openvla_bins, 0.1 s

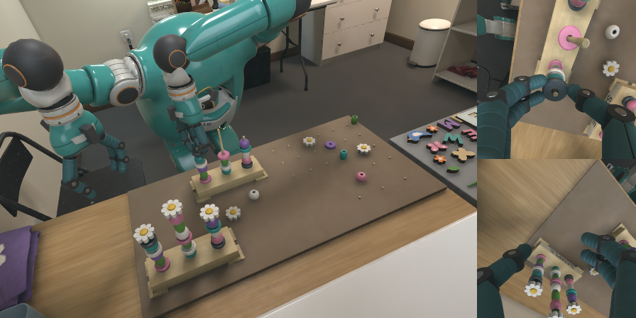R -267 38 566, 12 74 66, 40 -65 65, 60, tips 0 -39 145, 12 38 147, -12 38 146. L -100 -27 703, 12 75 65, 59 47 -66, 24, tips 0 21 146, 12 -20 146, -12 -22 147. Base. Camera 581, -12 -75 -65

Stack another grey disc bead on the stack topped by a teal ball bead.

128 128 128 128 128 128 122 128 128 128 128 128 128 128 128 128 128 129 130 128 128 128 50 128 130 128 128 126 128 128 126 128 128 128 128
